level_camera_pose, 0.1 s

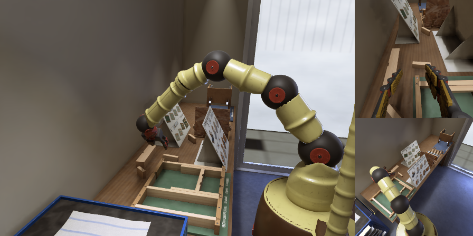R -87 546 1266, 16 66 73, 98 -1 -21, 65. Base. Camera 1506, 1 30 95, 100 -2 0
R478637566516566573598499479065 B500500500

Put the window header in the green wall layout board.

R468637576515565574598500480065
